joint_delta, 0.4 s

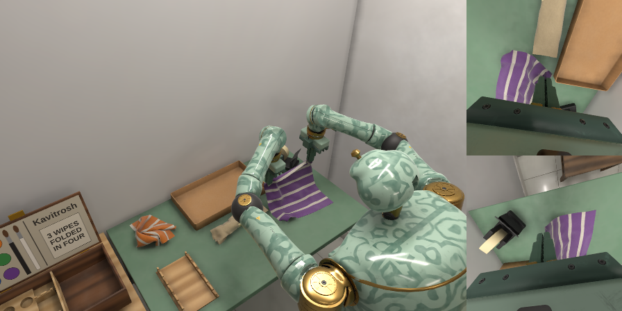R joints 96 36 -64 85 128 -135 5, 607 -223 129, 8 1 -100, -100 -1 -8, 2. L joints 106 2 -78 62 123 -121 11, 607 -11 129, 7 -1 -100, 100 0 7, 2. Torso joints 199. Base. Camera -165 651 1087, 64 -43 -64, -58 -82 -4

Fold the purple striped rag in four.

R495487506473485502481498 L493489505466484505473498
